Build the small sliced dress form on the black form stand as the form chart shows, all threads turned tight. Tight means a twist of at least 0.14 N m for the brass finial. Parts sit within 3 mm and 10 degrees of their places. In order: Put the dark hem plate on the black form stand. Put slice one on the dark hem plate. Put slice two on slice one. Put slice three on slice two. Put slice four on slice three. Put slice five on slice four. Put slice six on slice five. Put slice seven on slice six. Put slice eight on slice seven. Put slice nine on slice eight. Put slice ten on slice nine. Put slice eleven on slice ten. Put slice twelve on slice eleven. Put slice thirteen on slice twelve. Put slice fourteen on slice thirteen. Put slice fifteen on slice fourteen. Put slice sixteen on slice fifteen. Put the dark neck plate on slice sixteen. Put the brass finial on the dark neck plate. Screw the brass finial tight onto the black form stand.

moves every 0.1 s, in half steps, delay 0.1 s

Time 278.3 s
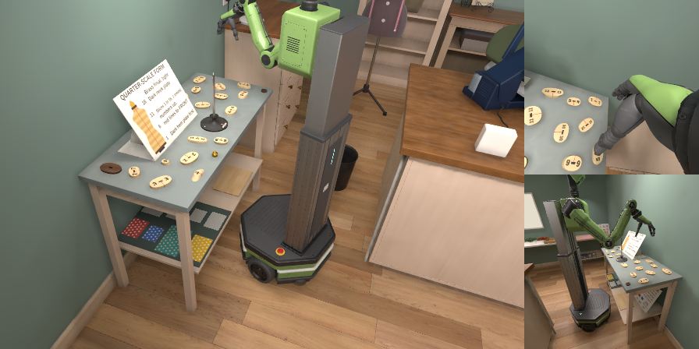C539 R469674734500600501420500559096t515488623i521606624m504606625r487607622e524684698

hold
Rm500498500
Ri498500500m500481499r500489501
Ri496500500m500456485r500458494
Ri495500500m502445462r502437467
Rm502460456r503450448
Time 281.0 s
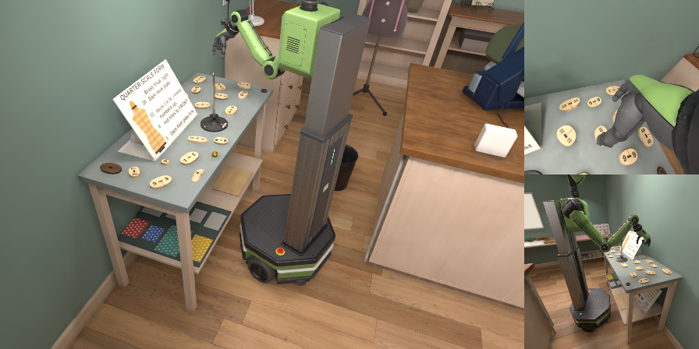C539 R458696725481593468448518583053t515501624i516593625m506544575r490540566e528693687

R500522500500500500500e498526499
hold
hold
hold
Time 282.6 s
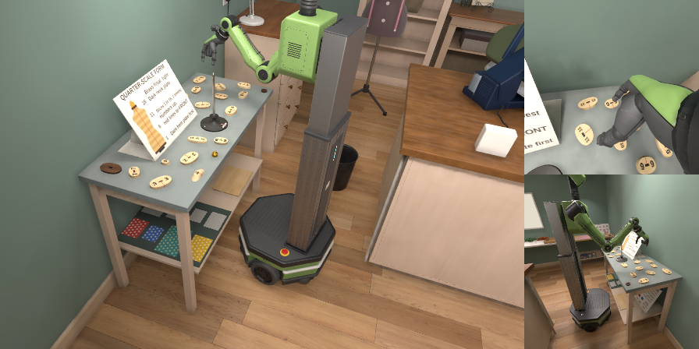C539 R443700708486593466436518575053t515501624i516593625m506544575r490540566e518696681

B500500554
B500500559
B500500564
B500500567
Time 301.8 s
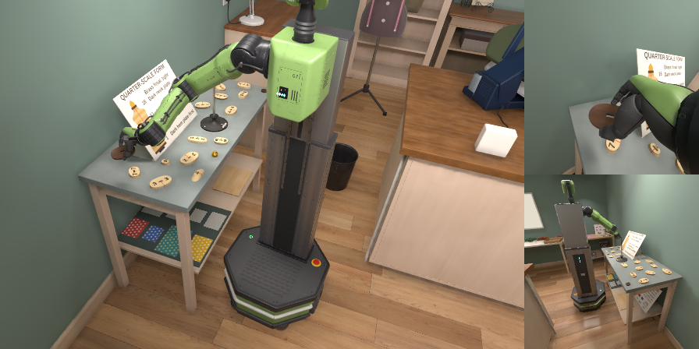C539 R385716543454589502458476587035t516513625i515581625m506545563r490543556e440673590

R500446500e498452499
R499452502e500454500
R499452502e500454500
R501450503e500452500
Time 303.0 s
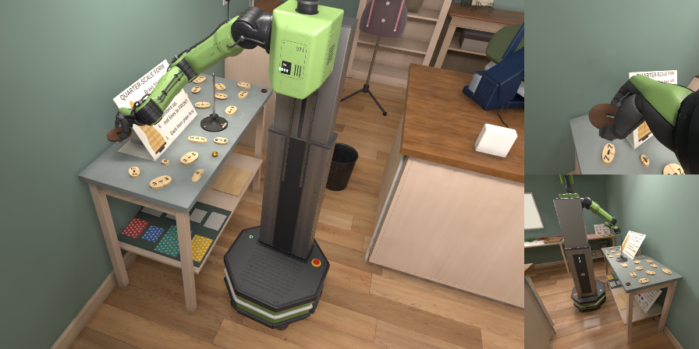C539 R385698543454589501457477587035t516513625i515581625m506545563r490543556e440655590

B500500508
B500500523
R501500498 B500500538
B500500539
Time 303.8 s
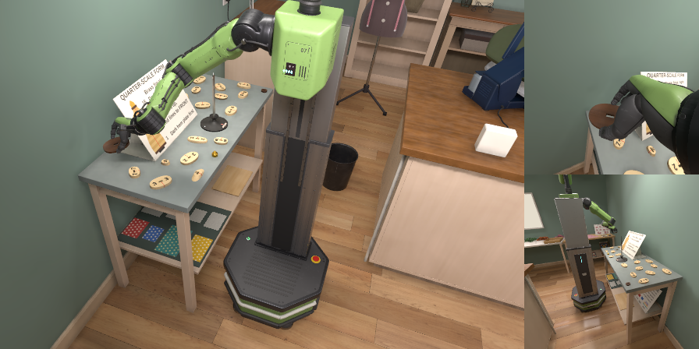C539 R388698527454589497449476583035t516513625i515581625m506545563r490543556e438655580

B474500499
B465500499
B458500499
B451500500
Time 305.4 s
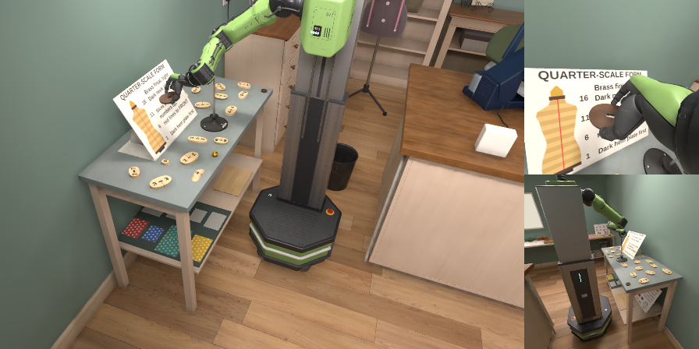C539 R419698621454589497449477583035t516513624i515581625m506545563r490543556e469655672

B444500500
B451500500
B458500500
B465500500
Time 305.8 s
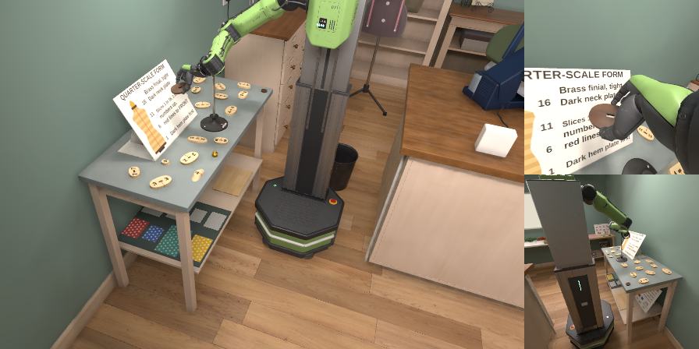C539 R426698641454589497449477583035t516513624i515581625m506545563r490543556e476655693

B473500500
B481500500
B490500500
hold
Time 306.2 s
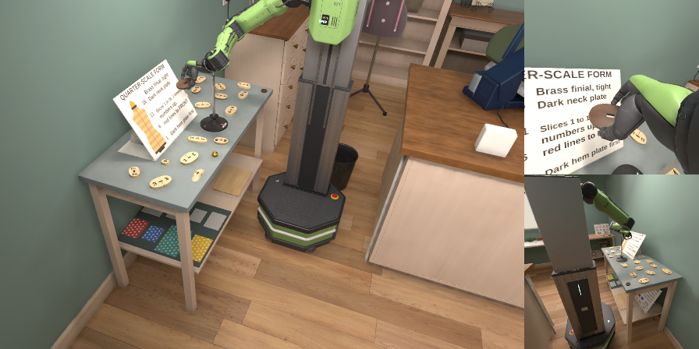C539 R429698649454589497449477583035t516513624i515581625m506545563r490543556e479655701

hold
hold
hold
hold
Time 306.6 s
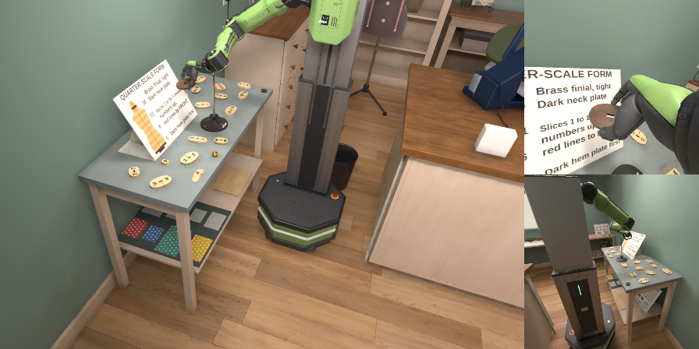C539 R429698648454589497449477583035t516513624i515581625m506545563r490543556e479655701

B500500498
B500500490
B500500474
B500500456
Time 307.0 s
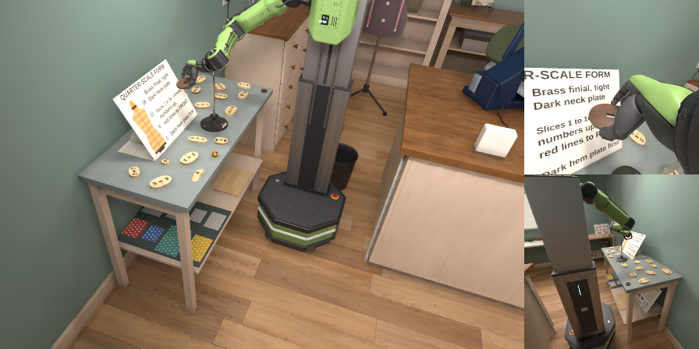C539 R428698653454589498451476584035t516513624i515581625m506545563r490543556e480655704

R500500504 B500500441
B500500432
R501500503 B500500430
B500500433
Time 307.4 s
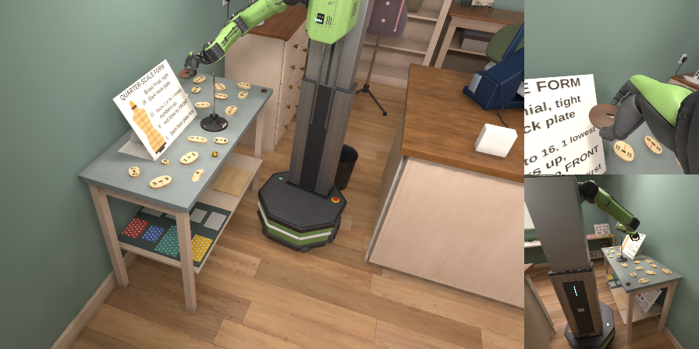C539 R426698683454589507468477592035t516513624i515581625m506545563r490543556e487655723

B500500441
B500500453
B500500470
B500500488
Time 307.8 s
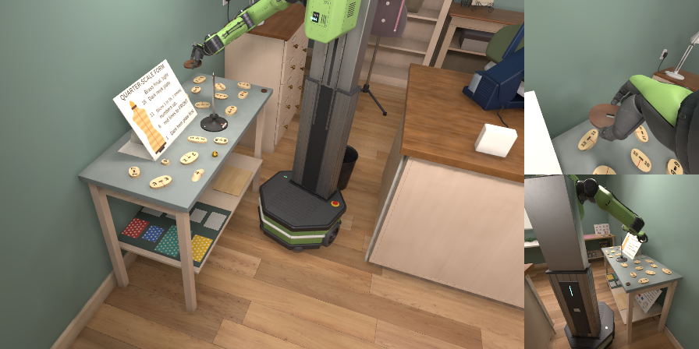C539 R429698706456589513481477595035t516513624i515581625m506545563r490543556e494655737

R500498496
hold
hold
hold
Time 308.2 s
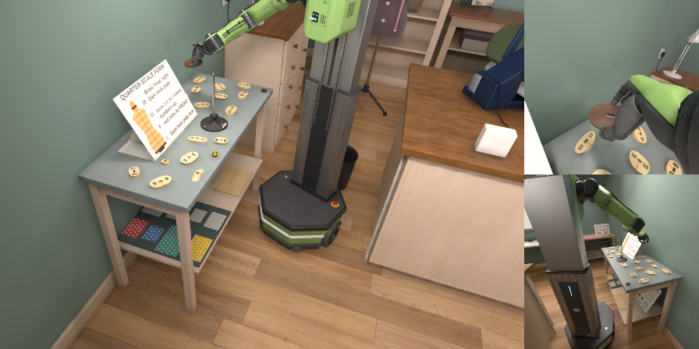C539 R429698705456589513481477595035t516513624i515581625m506545563r490543556e494655737

R501498498500498500500
R502492479496492500500
R503482458493484502500
R507472438489474500500
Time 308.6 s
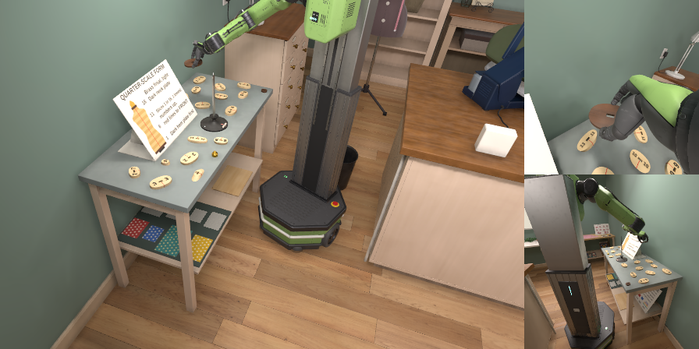C539 R429697701455589508476479595035t516513624i515581625m506545563r490543556e494655736

R511466427489468500500
R518464421487466501500
R522464423487466501500
R525466426489464502500
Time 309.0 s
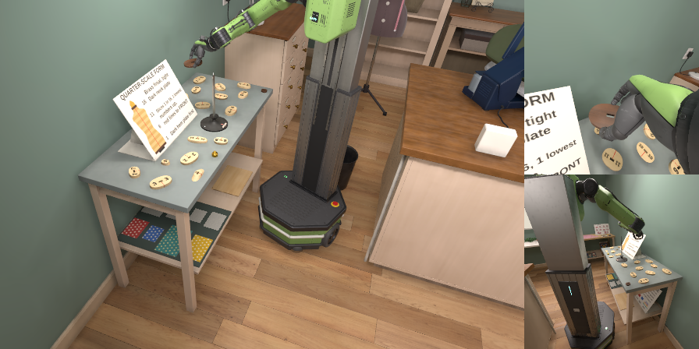C539 R432689685455589490454487588035t516513624i515581625m506545563r490543556e494655736

R528466429490464503500
R532466433490464503500
R536468435490464503500
R539472438491464501500
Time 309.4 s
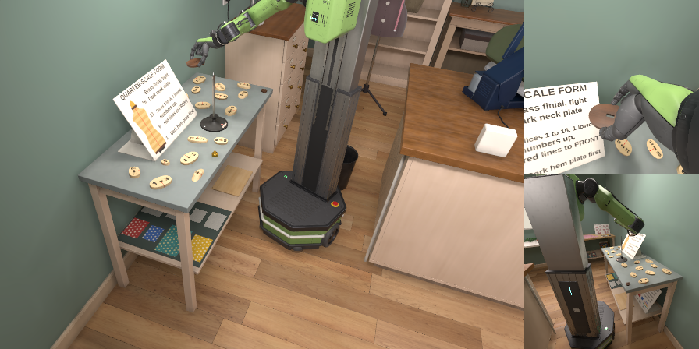C539 R439682671458587473433491574035t516513624i515581625m506545563r490543556e494655736

R542474441493464502500
R548476443493462502500
R550484449495462502500
R553496456496464499500
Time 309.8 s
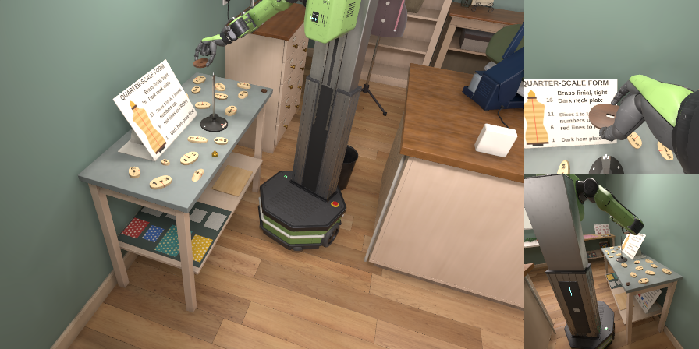C539 R449677659466585459416493554035t516513624i515581625m506545563r490543556e496657736

R554508465497466497500
R544520485500476496500
R529526503501486496500
R515520506
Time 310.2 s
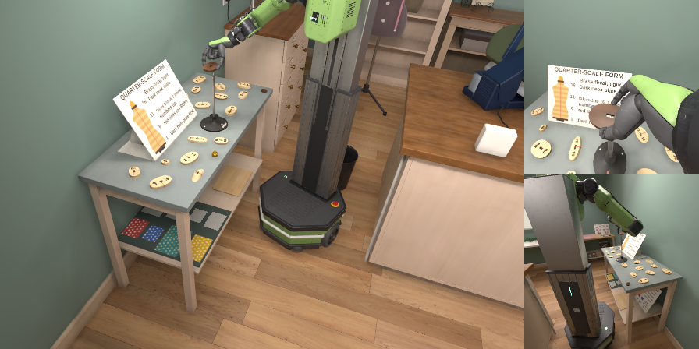C539 R458680655476585453408495539035t516513624i515581625m506545563r490543556e501657740

R506508502501498498500
hold
hold
R500500500
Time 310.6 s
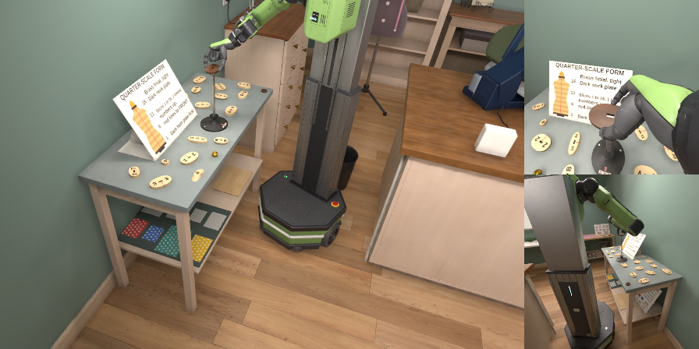C539 R458681655477585453408496538035t516513624i515581625m506545563r490543556e501657741

R500504500
R498510499501498498500
R499512497
R500512500
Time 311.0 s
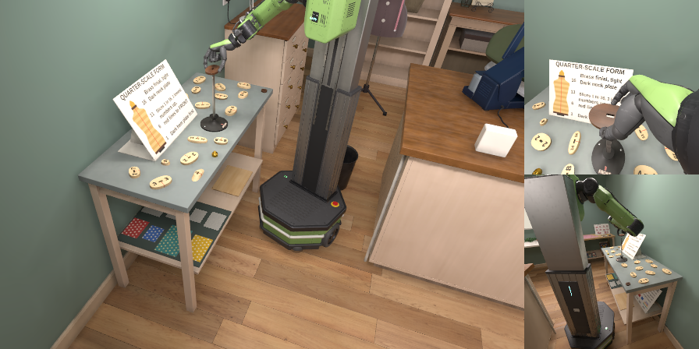C539 R458683655478586453407496537035t516513624i515581625m506545563r490543556e502657741

R500510500499500497500
R500510500
R500510500
R500508500
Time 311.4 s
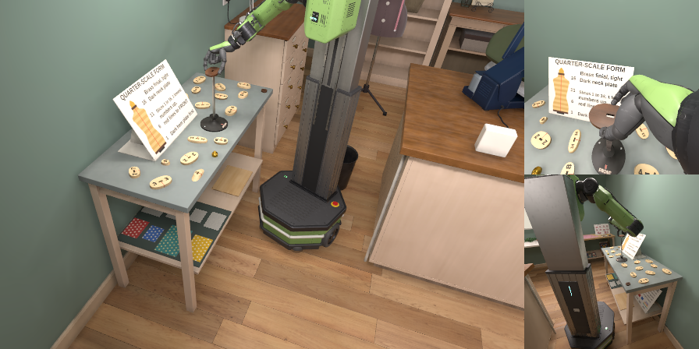C539 R458685655479586453407498537035t516513624i515580625m506545563r490543556e503658741

R500510500501500498500
R500512500
R498510499
R498510499500498500500
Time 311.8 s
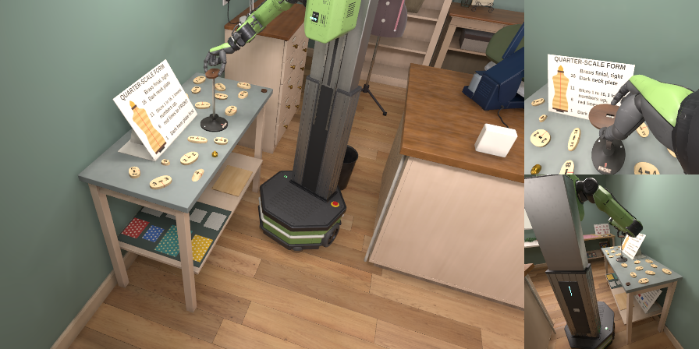C539 R458687655480586453407499537035t516512624i515580625m506545563r490543556e504659741

R500510500498500499500
R500510500499500497500
R500510500
R498510499
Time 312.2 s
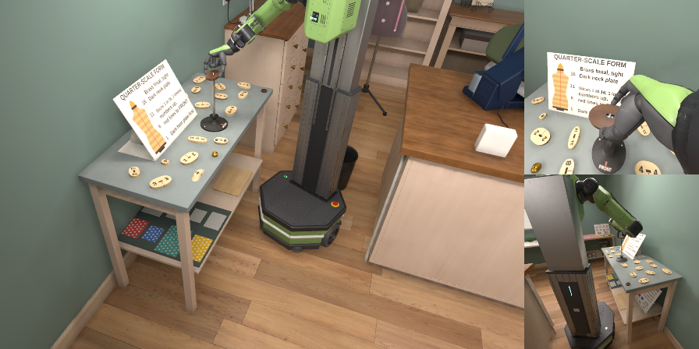C539 R458689655481586452407500536035t516512624i515580625m506545563r490543556e505659741

R497508501
hold
hold
R500502500
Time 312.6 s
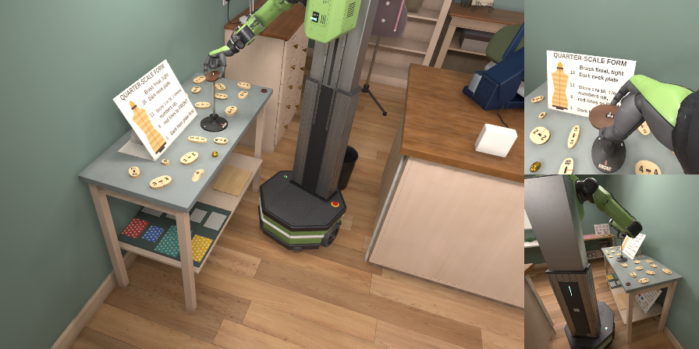C539 R458690655482586453407500536035t516512624i515579625m506545563r490543556e505659741

R500504500
R500512500e500514500
R500524500e500526500
R500536500e501538498
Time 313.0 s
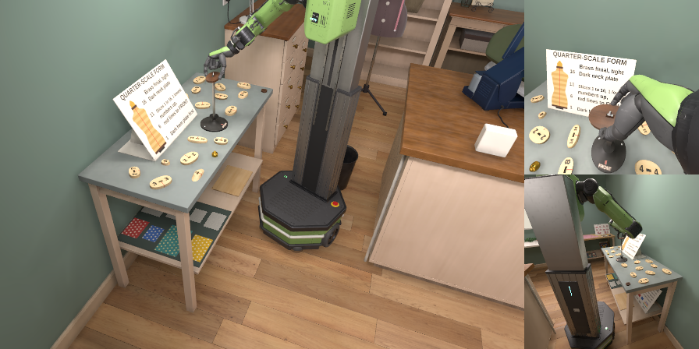C539 R458693655482586453407500537035t516512624i515580625m506545563r490543556e505662741

R498544499e503544499
R498554499e504550500
R500562500500500500500e507552498
R500556500e504550500
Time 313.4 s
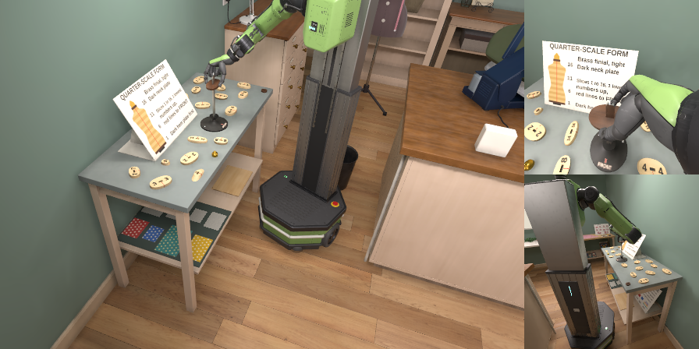C539 R458703655482586453407501536035t516512624i515579625m506545563r490543556e506672741

R500552500e503548499
R500548500e500548500
R500548500e500548500
R500550500e502548501
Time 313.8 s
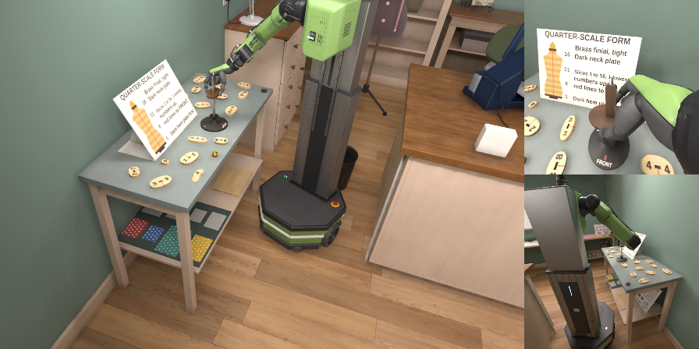C539 R458714655482586452407501536035t516512624i515579625m506545563r490543556e506682741

R500550500e503548499
R500552500e503548499
R500548500e500548500
R500548500e500548500
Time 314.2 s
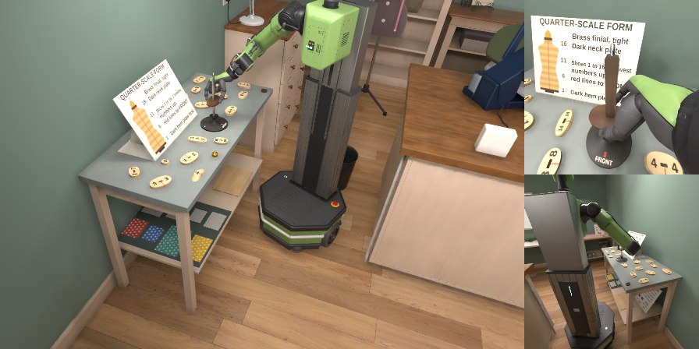C539 R458724655483586452407501536035t516512624i515579625m506545563r490543556e506692741

R500546500e500546500
R500548500e501548498
R500550500e503548499
R500548500e501548498
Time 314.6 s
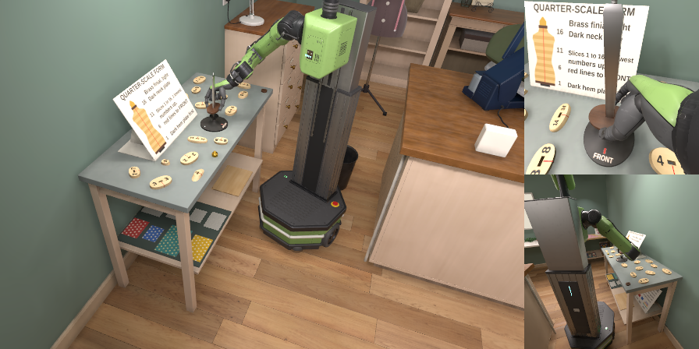C539 R458734655482586453407501536035t516512624i515579625m506545563r490543556e506702741

R500540500e498546499
R500530500e496538499
R501518498e498522499
hold
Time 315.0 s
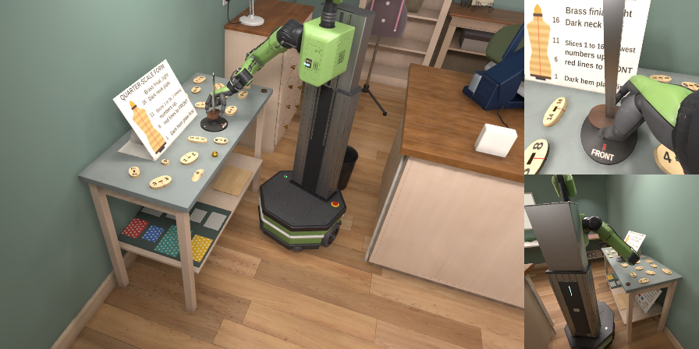C539 R458740655482586453407500536035t516512624i515580625m506545563r490543556e505709741

hold
R498500499t501512499i501491499
Rt500505500i500496500
Rt500499500i500501500
R501496503t500498500i500502500
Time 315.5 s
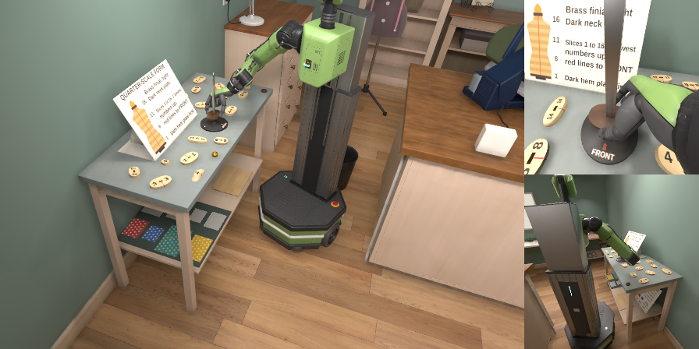C539 R458740655482586453407500536037t516511624i515580625m506545563r490543556e505709741

R506478513501502503500t500497500i500503500
R508462523502502507500t500496500i500504500
R503462525499500508500t500491500i500510500m500499504r500499504
R496476520495496507500t499484500i500517500m500499507r500498506
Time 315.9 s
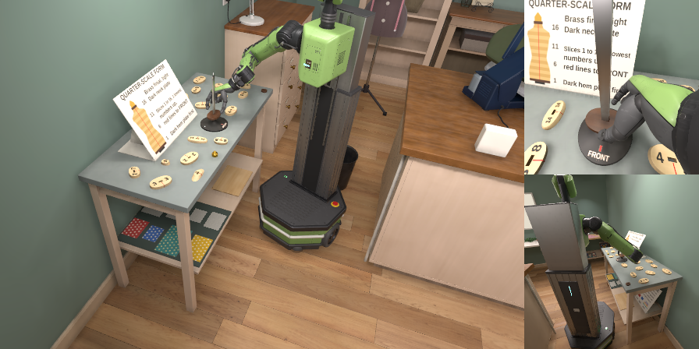C539 R459734659478585453407496537045t516506624i515586625m506544564r490542557e499699746

R496488509494492504500t499482499i500519499m500499507r500497507
R501494503492490499500m500500506r500499505
R501496503491502496500m500500504r500500504
R496498505489516496500m500500503
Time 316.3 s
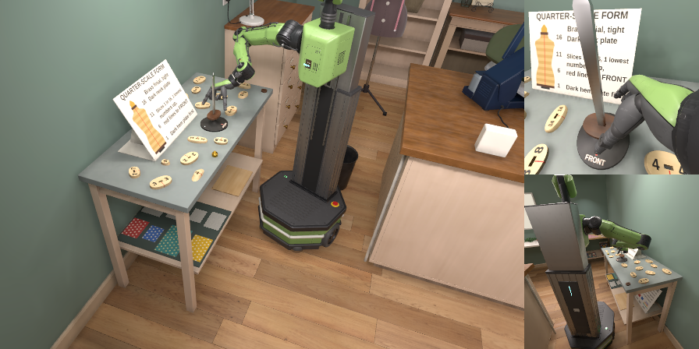C539 R459732660479582447406498534070t515488623i515604624m506543572r490540564e487679749

R492500505484528496500
R492502505485532494500r500500501
R496506500484532492500
R500508496484526492500
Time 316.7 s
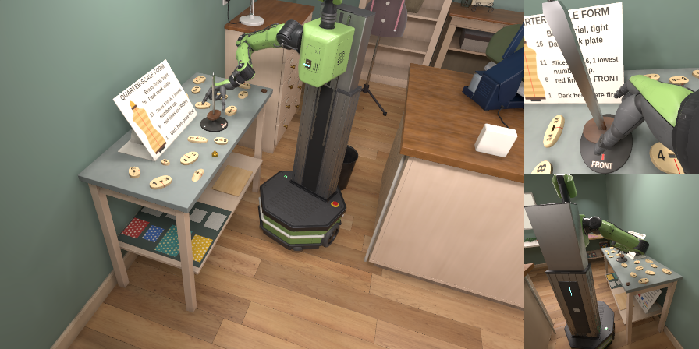C539 R457732661471577444415506553070t515488623i515604624m506543574r490540566e496694748

R499504497491512496500
R497502501497496501500
hold
hold
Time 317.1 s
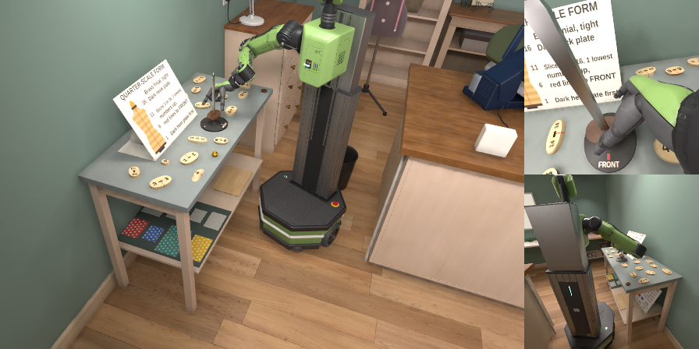C539 R457733661470575441417509555070t515488623i515604624m506543574r490540566e496694748

R503500499500498500500
hold
hold
hold
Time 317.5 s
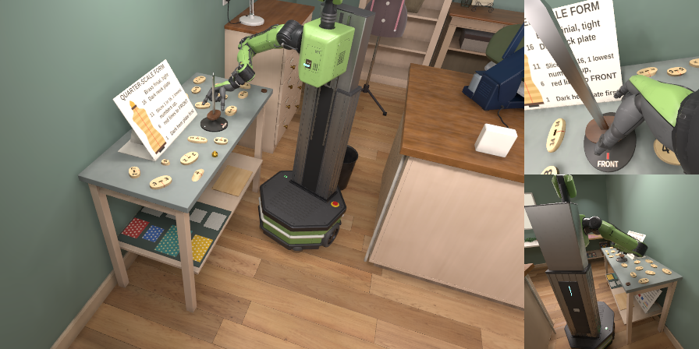C539 R457733660471575441416510554070t515488623i515604624m506543574r490540566e496693748

hold
R500494500
R500486500e500486500
R500474500e503474499
R500462500e503464499
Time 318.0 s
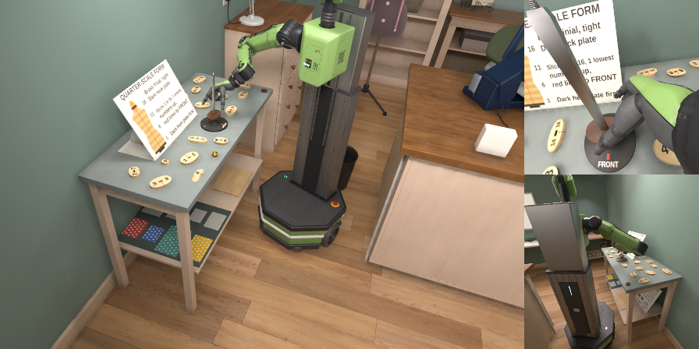C539 R457730660471575441416509554070t515488623i515604624m506543574r490540566e496690748

R500452500e498454499
R500444500e494446500
R498442499e492444499
R497448501e496450499
